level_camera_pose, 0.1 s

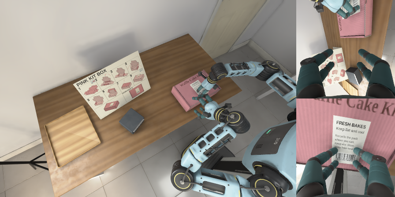R 381 800 426, 0 100 0, 75 0 67, 36, tips 19 -26 131, 19 26 131, -19 26 131, -19 -26 131. L 272 651 267, -32 71 63, 25 70 -67, 59, tips 19 38 131, 19 -37 131, -19 -37 131, -19 38 131. Base. Camera 898, 1 91 42, 100 -1 0
R595700357500600500575500567036t500500500i500500500m500500500r500500500 L568663317468571563525570433059t500500500i500500500m500500500r500500500 B500500500

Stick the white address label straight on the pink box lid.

R595696357500600500575500567036
